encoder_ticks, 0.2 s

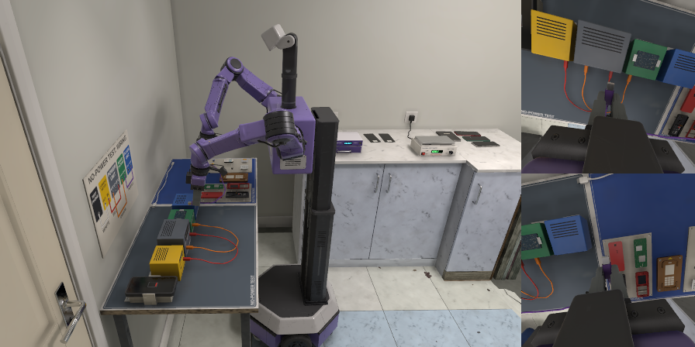R joints 133 12 54 112 -48 -65 99, 434 -9 201, 17 0 -99, 0 -100 0, 14. L joints 168 53 5 127 -54 -64 57, 434 322 202, 17 0 -99, 0 -100 0, 14. Torso joints 813. Base. Camera 248 1537 944, -4 -89 -46, -100 5 0
3557,2189,2664,3317,1505,1306,3171,14,3957,2655,2103,3491,1430,1321,2699,14,813,0,0,2048

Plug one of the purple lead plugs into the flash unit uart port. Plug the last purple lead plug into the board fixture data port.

3543,2183,2663,3294,1508,1301,3160,0,3924,2651,2122,3469,1433,1325,2691,0,813,-31,0,2027
